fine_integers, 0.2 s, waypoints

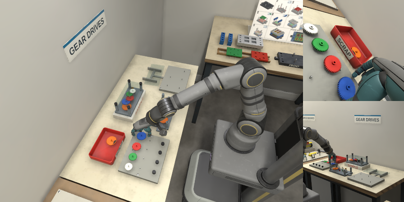R 509 169 35, 0 0 -100, 97 26 0, 37, tips 13 5 105, 13 74 106, 5 36 62. Base. Camera 317 586 791, 21 -62 -75, -95 -31 -1
50909,16926,3466,19152,24891,17,3731,1292,506,10453,1288,7365,10566,544,3630,6195,0,0,0

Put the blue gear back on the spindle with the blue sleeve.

50962,16896,2999,19161,24884,21,3777,1287,517,10454,1292,7385,10565,543,3625,6199,-4,2,2
